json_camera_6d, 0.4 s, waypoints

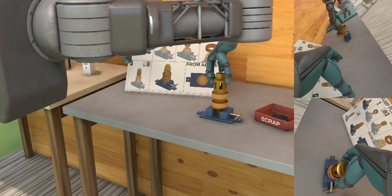R 246 -59 1143, 17 98 12, -44 -4 90, 56, tips 15 12 124, 23 82 125, 7 82 125, -10 40 66. L -132 -148 1336, 5 94 34, -96 -5 29, 96, tips 15 12 123, 21 -106 124, 4 -106 125, -13 -107 122. Base. Camera 483, -4 -94 -34
{"right": {"position": [0.246, -0.059, 1.143], "rotation": [-0.882, 0.203, -0.425, -0.441, -0.037, 0.897], "gripper": 0.056, "thumb": [0.015, 0.012, 0.124], "index": [0.023, 0.082, 0.125], "middle": [0.007, 0.082, 0.125], "ring": [-0.010, 0.040, 0.066]}, "left": {"position": [-0.132, -0.148, 1.336], "rotation": [-0.290, 0.339, -0.895, -0.956, -0.053, 0.289], "gripper": 0.096, "thumb": [0.015, 0.012, 0.123], "index": [0.021, -0.106, 0.124], "middle": [0.004, -0.106, 0.125], "ring": [-0.013, -0.107, 0.122]}, "base": [0.000, 0.000, 0.000]}

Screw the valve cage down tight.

{"right": {"position": [0.248, -0.058, 1.143], "rotation": [-0.189, 0.353, -0.916, -0.935, 0.219, 0.278], "gripper": 0.055, "thumb": [0.015, 0.012, 0.124], "index": [0.023, 0.082, 0.125], "middle": [0.007, 0.082, 0.125], "ring": [-0.010, 0.041, 0.065]}, "left": {"position": [-0.132, -0.148, 1.336], "rotation": [-0.290, 0.339, -0.895, -0.956, -0.053, 0.289], "gripper": 0.096, "thumb": [0.015, 0.012, 0.123], "index": [0.021, -0.106, 0.124], "middle": [0.004, -0.106, 0.125], "ring": [-0.013, -0.107, 0.122]}, "base": [0.000, 0.000, 0.000]}
